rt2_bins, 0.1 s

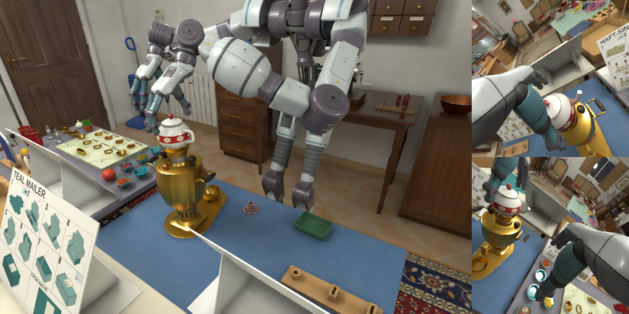R 626 -292 338, 0 0 -100, 99 16 0, 119, tips 21 -12 152, 30 127 154, 6 128 154. L 736 -48 349, 0 0 -100, -99 -16 0, 119, tips 22 21 148, 30 -140 148, 6 -138 150. Base. Camera 1222 634 662, -66 -57 -49, -64 77 -4

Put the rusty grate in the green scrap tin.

0 128 128 128 128 128 128 0 128 128 128 128 128 128 128 128 128 127 143 131 128 128 128 0 128 128 128 128 128 128 128 128 128 128 128 128
